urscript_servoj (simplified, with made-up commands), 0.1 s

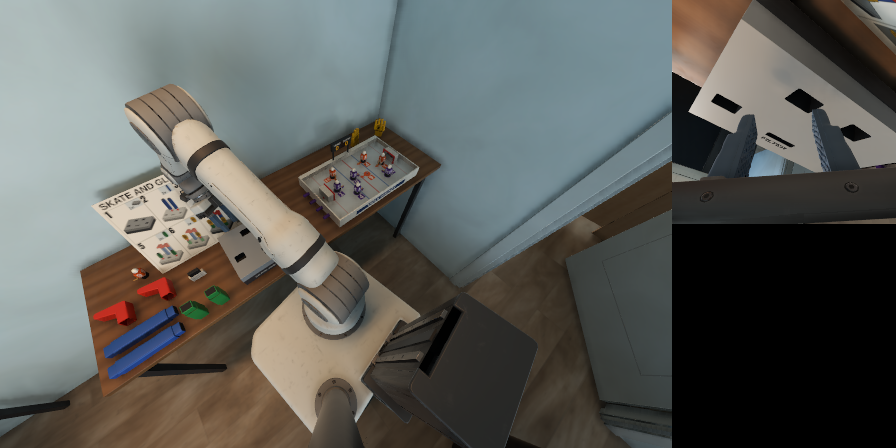R joints -3 52 89 -1 73 -29, 537 22 907, -55 -4 -83, 46 -85 -27, 45. Torso joints 567. Base. Head -49 58. Camera -31 98 1584, 35 -40 -85, -76 -65 0
servoj([-0.0516, 0.9033, 1.5537, -0.0115, 1.2723, -0.5126])
rq_move(150)
set_torso([0.567])
set_base([0.000, 0.000, 0.0000])
set_head([-0.8595, 1.0093])

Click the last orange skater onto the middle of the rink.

servoj([-0.1674, 0.9020, 1.5120, -0.0047, 1.2063, -0.5865])
set_base([0.000, 0.000, 0.0001])
